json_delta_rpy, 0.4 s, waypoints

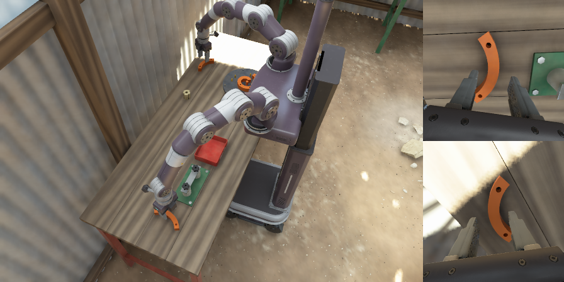R 528 -377 877, 0 0 -100, -89 46 -1, 49. L 323 594 880, -1 0 -100, -30 -95 0, 51. Base. Camera -43 1045 2161, 20 -54 -81, -94 -34 -1

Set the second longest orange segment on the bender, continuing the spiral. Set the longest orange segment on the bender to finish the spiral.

{"right": {"position": {"x": 0.5, "y": 0.4, "z": -34.4}}, "left": {"position": {"x": 0.9, "y": 1.6, "z": -35.9}}}
